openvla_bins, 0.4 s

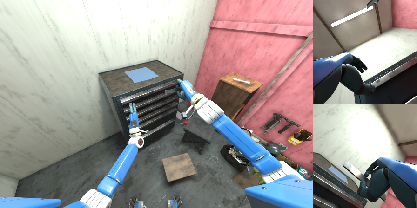R 113 -77 571, -29 -6 95, -21 -97 -12, 7, tips 18 32 107, 18 62 108, 7 45 62. L -157 29 712, -25 -65 72, 0 75 67, 50, tips 15 -15 124, 21 -79 125, 4 -80 125. Base. Head -2 41. Camera 1404, 0 -75 -66

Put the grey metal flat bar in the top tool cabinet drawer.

128 128 128 128 128 128 0 128 128 128 128 128 128 128 128 128 125 124 132 128 128 128 133 128 128 128 128 128 128 128 128 128 128 128 128 128 128
